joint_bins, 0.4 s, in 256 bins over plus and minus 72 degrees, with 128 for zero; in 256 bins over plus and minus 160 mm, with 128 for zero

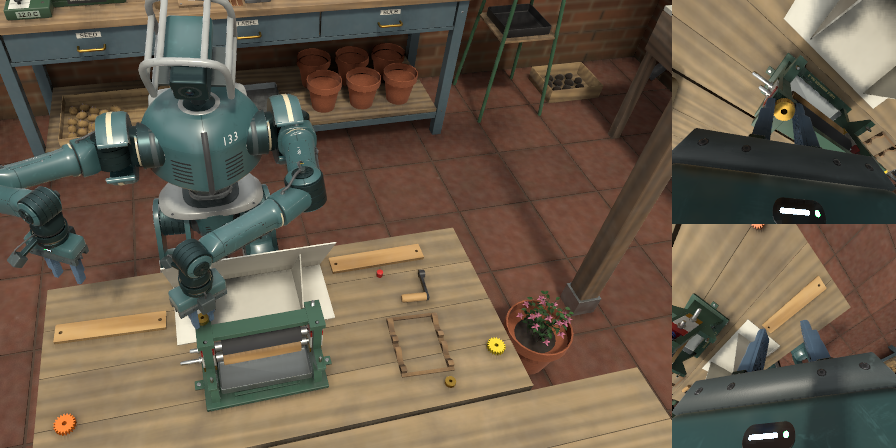R joints 100 71 -75 113 -76 112 77, 375 -329 316, 0 0 -100, -52 -86 0, 46. L joints 103 -2 -97 62 -74 89 88, 500 -63 244, -1 -1 -100, -42 91 -1, 25. Torso joints 408. Base. Camera 1301 -16 1372, -66 20 -73, 24 97 5

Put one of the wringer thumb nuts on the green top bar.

128 128 128 128 128 128 128 106 128 126 128 125 128 129 126 0 128 128 128 128
